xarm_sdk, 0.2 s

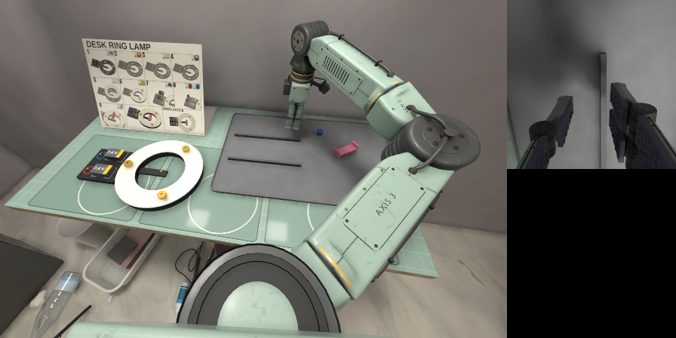R 782 -107 86, 0 1 -100, -99 11 0, 34. Base. Head 3 52. Camera 231 3 508, 62 3 -79, 5 -100 0
arm.set_servo_cartesian([781.8, -107.5, 86.1, 179.9, 0.3, -96.4])
arm.set_gripper_position(243)
base.move(0.0, 0.0, 0.0)
head.move(2.7, 52.0)

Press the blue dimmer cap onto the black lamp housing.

arm.set_servo_cartesian([794.6, -165.9, 86.1, 180.0, 0.0, -96.4])
base.move(0.0, -0.1, 0.0)
head.move(2.8, 51.9)
